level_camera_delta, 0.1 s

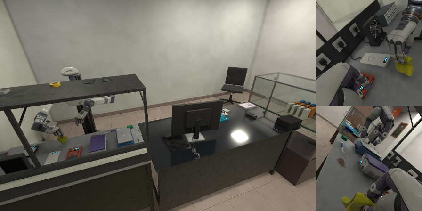R -947 861 1120, 42 91 1, 91 -42 0, 0, tips 15 35 125, 23 48 125, 7 48 126, -10 43 56, -22 42 51. L -786 771 1193, -20 98 -6, 36 13 92, 21, tips 15 -21 124, 15 -72 125, 6 -43 74, -10 -40 66, -21 -40 59. Base. Camera 1710, -1 45 89, 100 3 0

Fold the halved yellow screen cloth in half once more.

R497505500500499499500t502520492i497491496m498492496r500500500l500500500 L500500500500500500501t500500500i499499500m500500500r500500500l500500500
